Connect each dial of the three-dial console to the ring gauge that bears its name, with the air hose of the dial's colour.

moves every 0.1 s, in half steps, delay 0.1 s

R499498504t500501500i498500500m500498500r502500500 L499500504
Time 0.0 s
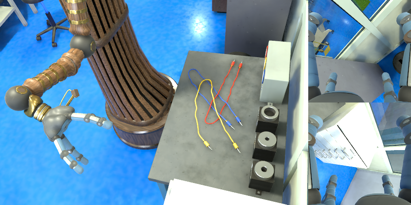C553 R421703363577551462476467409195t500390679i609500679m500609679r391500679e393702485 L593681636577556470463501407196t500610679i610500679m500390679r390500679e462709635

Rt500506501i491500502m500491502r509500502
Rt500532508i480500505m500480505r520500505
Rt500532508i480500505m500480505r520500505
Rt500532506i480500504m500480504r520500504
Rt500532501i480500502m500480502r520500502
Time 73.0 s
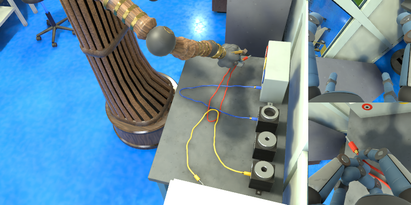C553 R573801530562572530434569469000t500519650i510500676m500476609r494499673e479680451 L593719636577556470463501407196t500610679i610500679m500390679r390500679e462747635

R497496509499546502500
R499498508499546502500t500505495
R499498508499546504500
R499498510498546506500t500505496
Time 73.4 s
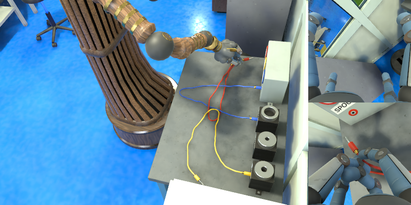C553 R573800531568573507427568495000t500519650i510500676m500476609r495499673e477689456 L593719636577556470463501407196t500610679i610500679m500390679r390500679e462747635

R501498511498546506500t500505496
R506502508497540501500t500504497
R518508502496530492500t500505495
R525512496494520485500t500506492
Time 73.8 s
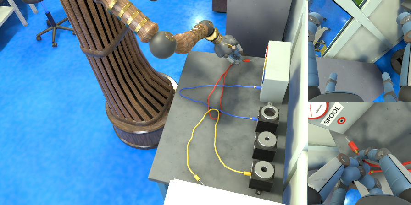C553 R574801532563576484427565519000t500518652i510500676m500476609r495499673e479697466 L593719636577556470463501407196t500610679i610500679m500390679r390500679e462747635

R523512493494508485500
R516506495496500488500
R505502497
hold
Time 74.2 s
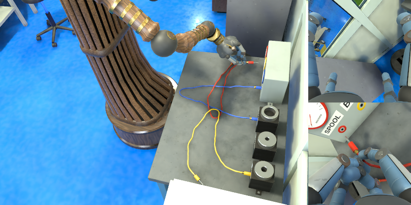C553 R579803530568569476435572523000t500519650i510500676m500476609r495500673e479702473 L593719636577556470463501407196t500610679i610500679m500390679r390500679e462747635

hold
Rt500505495
Rt500505496
hold
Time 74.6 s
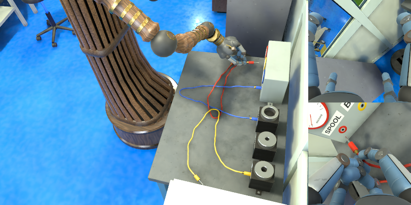C553 R579803530569568476435573522000t500519651i510500676m500476609r495500673e479703473 L593719636577556470463501407196t500610679i610500679m500390679r390500679e462747635

Rt500504496
Rt500505495
R501498498500502500500t500506492
R508498496500506500500
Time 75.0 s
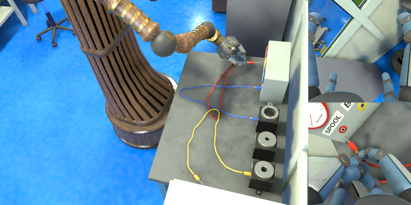C553 R579803530569568476435573522000t500518652i510500676m500476609r495500673e479702473 L593719636577556470463501407196t500610679i610500679m500390679r390500679e462747635

R516500497502508501500
R520500496501508503500
R521498494499508502500
R517498493t500505495
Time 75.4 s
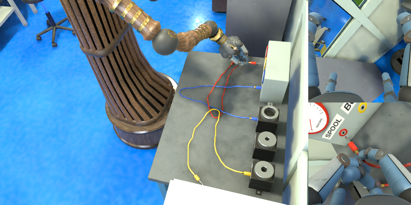C553 R583804530567569473436572526000t500519650i510500676m500476609r495500673e481703476 L593719636577556470463501407196t500610679i610500679m500390679r390500679e462747635

R513498494
R511496493t500505496
R510496495
R505498497t500504497
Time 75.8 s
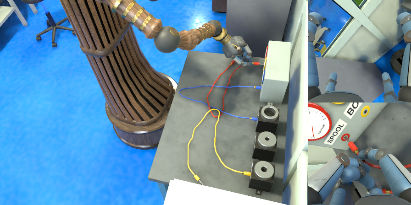C553 R587803528566569471436572527000t500519651i510500676m500476609r495500673e483702478 L593719636577556470463501407196t500610679i610500679m500390679r390500679e462747635

Rt500505495
Rt500506492
hold
hold
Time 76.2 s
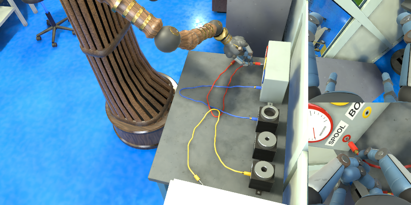C553 R588803528566569471436572527000t500519651i510500676m500476609r495500673e483702479 L593719636577556470463501407196t500610679i610500679m500390679r390500679e462747635

R498498499
R501498498501500498500
R503498497499496496500t500505495
R506498496497492490500
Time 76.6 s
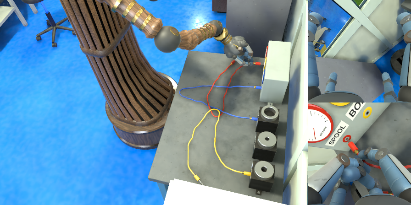C553 R588803528567569472437573527000t500519650i510500676m500476609r495500673e483702479 L593719636577556470463501407196t500610679i610500679m500390679r390500679e462747635

R513498494494490485500t500505496
R515498492495490484500
R516496491496490486500t500504496
R518496489497494490500t500505495r516498488
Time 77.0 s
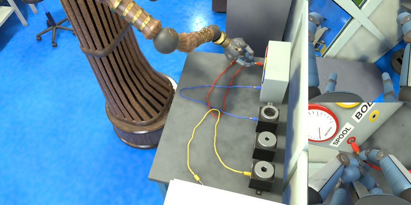C553 R590803527575561475442579519000t500519652i510503676m500476609r495502673e482703478 L593718636577556470463501407196t500610679i610500679m500390679r390500679e462747635

R523494487t500506492
R528492486r516495488
R532490486r515494489
R532492486
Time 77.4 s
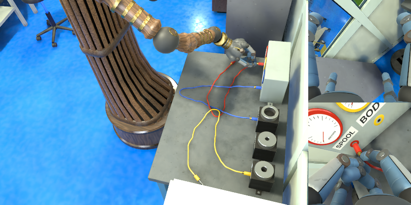C553 R594803526577559476443580518000t500519650i510506676m500476609r496505671e482703478 L592718636577556470463501407196t500610679i610500679m500390679r390500679e462747635

R530490485
R530490485t500505495
hold
R528494486t500505496
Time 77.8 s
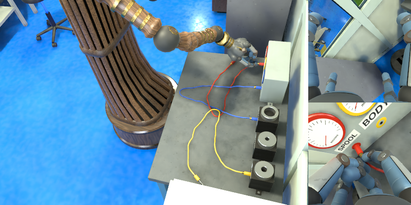C553 R595802526576560476443580518000t500519650i510510675m500476609r496509671e483702479 L592718636577556470463501407196t500610679i610500679m500390679r390500679e462747635

hold
hold
R519498487
R510502491
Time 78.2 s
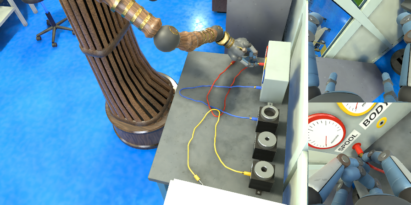C553 R595802526576560476442580518000t500519651i511511675m500477609r496509670e483702479 L592718636577556470463501407196t500610679i610500679m500390679r390500679e462747635

R500504494
R492506497t500505493
R487506500i482494489
R487504500i483497489r515496489
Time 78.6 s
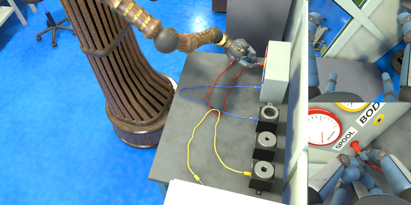C553 R593804526577559476443580518000t500519650i510503676m500476609r496502671e482703479 L593719636577556470463501407196t500610679i610500679m500390679r390500679e462747635

R492502499
R494500500t500505495
Rt500505496r515500489
Rt500505496
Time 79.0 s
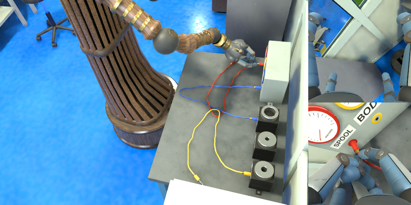C553 R592804526577559475444581518000t500519650i510499676m500476609r496499671e481704478 L593719636577556470463501407196t500610679i610500679m500390679r390500679e462747635

Rt500505497i507501503r490501507
Rt500505495r487502507
Rt500506492
Rr491501504
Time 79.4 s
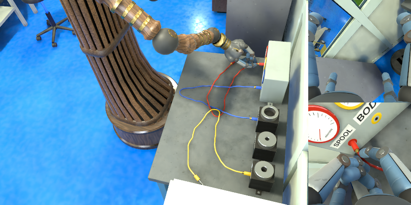C553 R592804526577559475444581518000t500519652i515499678m500477609r488500676e481704478 L593719636577556470463501407196t500610679i610500679m500390679r390500679e462747635

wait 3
Rt500505495
hold
Rt500505496
Rt500504496
Rt500504496
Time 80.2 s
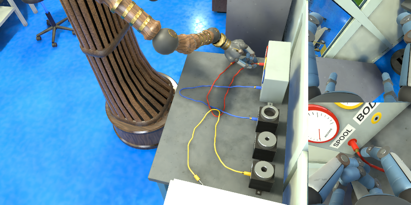C553 R592804526577559475444581518000t500519652i517500679m500476609r483500679e481704478 L593719636577556470463501407196t500610679i610500679m500390679r390500679e462747635

Rt500505495
R496496499t500506492
R489484501
R480470504500498500500
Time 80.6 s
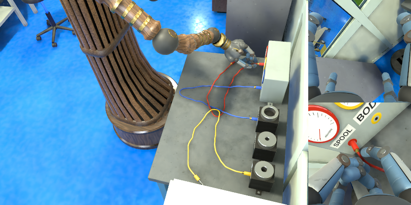C553 R591804526577559475444581518000t500519650i517500679m500476609r483500679e481704478 L593719636577556470463501407196t500610679i610500679m500390679r390500679e462747635

R465462505501490503500
R453460503501482504500
R446468497499470508500t500505495e490448425
R444484491500458513500
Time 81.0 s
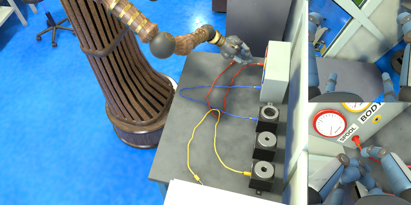C553 R583796528578561484440579512000t500519649i517500679m500476609r483500679e478700468 L593719636577556470463501407196t500610679i610500679m500390679r390500679e462747635

R439494488501450515500t500505496
R434498488501446517500t500505496
R434504488499446515500t500504496
R434512488499446515500t500505495
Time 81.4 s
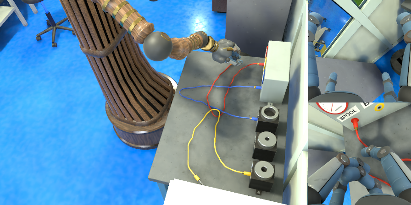C553 R570795527572569512433573487000t500519652i517500679m500476609r483500679e476684451 L593718636577556470463501407196t500610679i610500679m500390679r390500679e462747635

R434520488498446512500t500506492
R438524490497446509500
R448526491497454509500
R458520492497464508500t500505494
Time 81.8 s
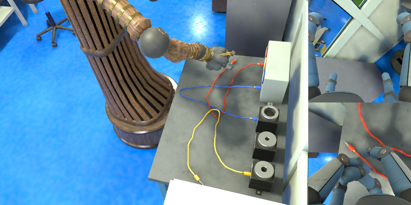C553 R555800525557574535438567459000t500519649i517500679m500476609r483500679e474672443 L593718636577556470463501407196t500610679i610500679m500390679r390500679e462747635

R470514494498474506500
R480510497501484504500t500505495
R490502499501492503500
Rt500505496
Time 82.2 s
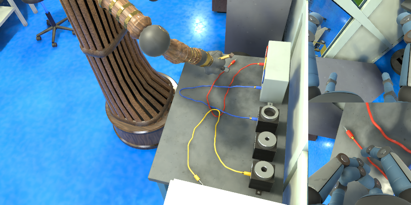C553 R549803525547576544444565448000t500519650i517500679m500476609r483500679e475669442 L593719636577556470463501407196t500610679i610500679m500390679r390500679e462747635

Rt500505496
Rt500504496
R499500502t500505495
R508504509t500506492
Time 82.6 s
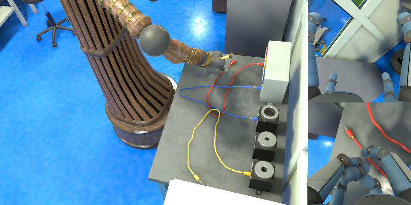C553 R549803525547577544444564448000t500518651i517500679m500476609r483500679e475669442 L593718636577556470463501407196t500610679i610500679m500390679r390500679e462747635

R515510518500498500500
R526516528498496499500
R535520535498496499500t500505494
R534522537500496500500
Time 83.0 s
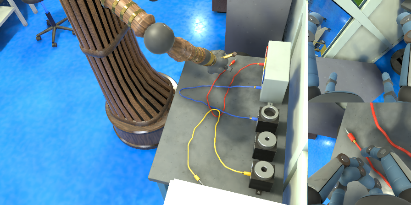C553 R554806529546577545445564446000t500519649i517500679m500476609r483500679e479671446 L593718636577556470463501407196t500610679i610500679m500390679r390500679e462747635

R530524531500496500500t500505495
R516524520
R507520511t500505496
R503516503t500505496
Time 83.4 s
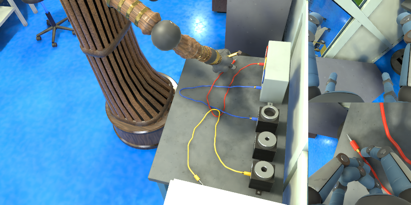C553 R560812535545577546446564445000t500519650i517500679m500476609r483500679e484676454 L593719636577556470463501407196t500610679i610500679m500390679r390500679e462747635

R499514502t500504496
R499508502t500505495
Rt500506493
Rt500506492i502503501r499502501
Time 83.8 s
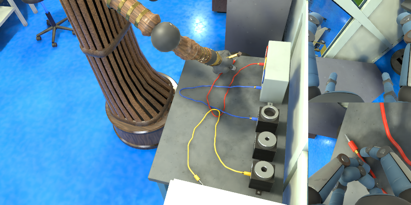C553 R560814536545577546446564445000t500518651i516499678m500476609r483499678e484679456 L593718636577556470463501407196t500610679i610500679m500390679r390500679e462747635

Ri503504502r499504502
Ri490503497r509503498
Ri483502490r517502490
Rt500505495r515502490
Rt500505496i493501495r507501495
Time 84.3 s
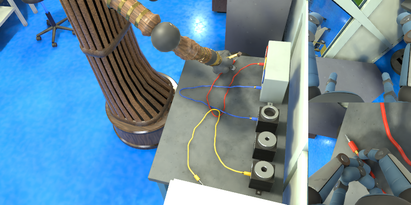C553 R560814536545577546446564445000t500519649i510500676m500476609r490499676e484679456 L593719636577556470463501407196t500610679i610500679m500390679r390500679e462747635

Ri487502492r512502492
Rt500505496i486502491r513502491
Rt500504496i485502490r514502490
Rr514502491
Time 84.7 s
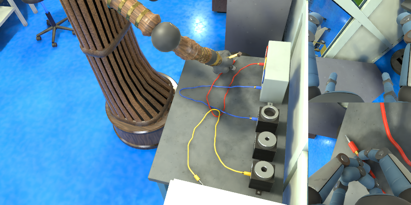C553 R561815536545577546446564445000t500519652i509500675m500476609r490500675e484679456 L593718636577556470463501407196t500610679i610500679m500390679r390500679e462747635

Rt500505492r514501491
Rt500506492i485502489
Ri484502489
hold
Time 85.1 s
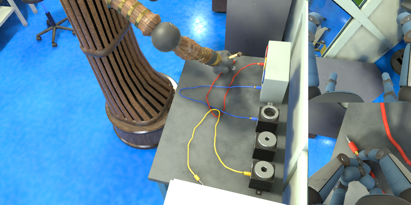C553 R560815536545577546446564445000t500519649i509501675m500476609r490500675e484679456 L593719636577556470463501407196t500610679i610500679m500390679r390500679e462747635

hold
R498488499t500505495i484502489
R497474497
R498458489t500505496
R496450482t500505496
R496456482t500504496
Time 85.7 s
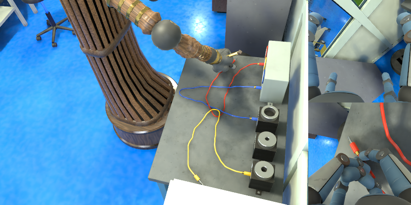C553 R560809535545577545446564445000t500519651i509502675m500476609r490502675e485674454 L593719636577556470463501407196t500610679i610500679m500390679r390500679e462747635

R494470487t500505495
R496486492t500506492
hold
hold
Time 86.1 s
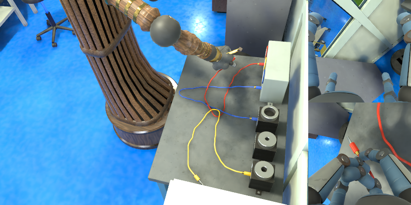C553 R560803532545577545446564445000t500519651i509502675m500476609r490502675e485667451 L593718636577556470463501407196t500610679i610500679m500390679r390500679e462747635

Rt500505494
hold
Rt500505495
Rt500505496
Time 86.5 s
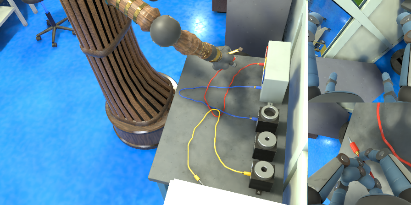C553 R560803532545577546446564445000t500519649i509502675m500476609r490502675e485668451 L593719636577556470463501407196t500610679i610500679m500390679r390500679e462747635

hold
Rt500505496
Rt500504496
R496490492501502498500t500505495
R493478483501506496500t500506492
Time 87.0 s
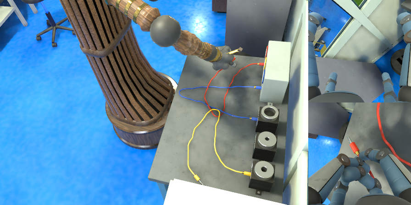C553 R560803532545577546446564445000t500518652i509502675m500476609r490502675e485668451 L593719636577556470463501407196t500610679i610500679m500390679r390500679e462747635

R490462467502510494500
R488444449504516495500
R485432438504520493500t500505494
R485426434505520491500e426476433
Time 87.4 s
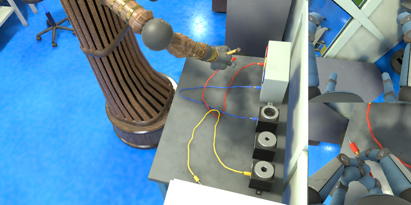C553 R558793522553574542443567452000t500519649i509502675m500476609r490502675e478663442 L593719636577556470463501407196t500610679i610500679m500390679r390500679e462747635

R483424431505520491500t500505495
R483424431505522491500
R486426430506522489500t500505496
R485428427505522491500t500505496
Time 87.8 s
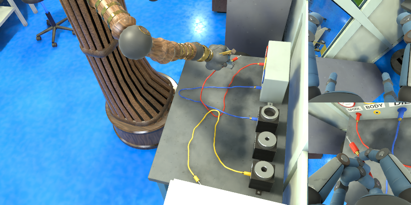C553 R555776507564569534441572464000t500519651i509502675m500476609r490502675e461656428 L593718636577556470463501407196t500610679i610500679m500390679r390500679e462747635

R482436422504524493500t500504497
R482446416504526493500t500505495
R480462409504526495500t500506492
R480476404503526497500
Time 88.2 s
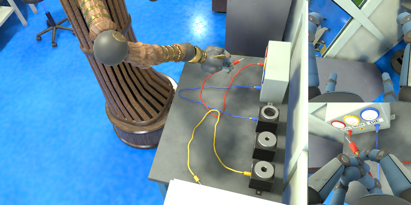C553 R551763488573565524439576479000t500518652i509502675m500476609r490502675e443650418 L593718636577556470463501407196t500610679i610500679m500390679r390500679e462747635

R482492405503526499500
R482510403502526501500
R482528405501526503500e456522493
R482540411500524506500t500505495e467526497
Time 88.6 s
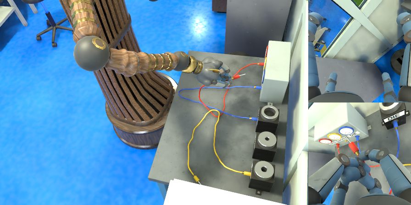C553 R547763465576564510436577493000t500519650i509502675m500476609r490502675e429650414 L593718636577556470463501407196t500610679i610500679m500390679r390500679e462747635

R482548416499522508500e483522501
R483556420499520508500t500505496e497522503
R485560421499520508500t500504496e503524505
R485560421499520508500t500504497e506526506
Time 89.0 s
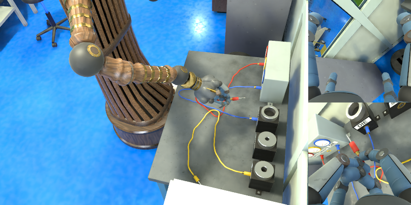C553 R543775445573569498431573504000t500519651i509502675m500476609r490502675e423655414 L593718636577556470463501407196t500610679i610500679m500390679r390500679e462747635

R484560423499520508500t500505496e510526508
R484558423499520508500t500506492e516522508
R484558423499520508500e520522509
R484560423499520510500e520526511
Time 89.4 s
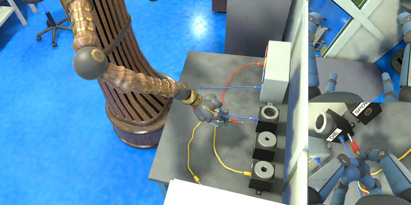C553 R540789427567573488429568515000t500519650i509503675m500476609r490502675e423661415 L593718636577556470463501407196t500610679i610500679m500390679r390500679e462747635

R496554431497516503500e512544515
R512546447496512492500
R520532467494508487500t500505495
R518518485494504487500t500505496
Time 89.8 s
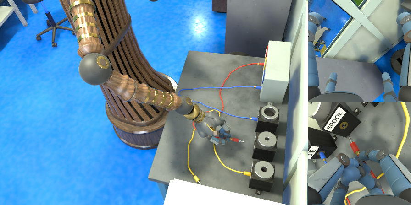C553 R540801412566572480431569522000t500519649i509503675m500476609r490502675e424671418 L593718636577556470463501407196t500610679i610500679m500390679r390500679e462747635

R513504498495500490500
R506498502497500495500t500504496
Rt500504496
hold
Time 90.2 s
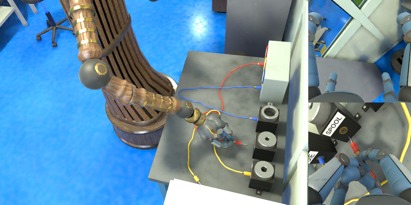C553 R543803411570568478435573521000t500519651i509503675m500476609r490502675e420681422 L592718636577556470463501407196t500610679i610500679m500390679r390500679e462747635

Rt500506492
hold
hold
R500496506
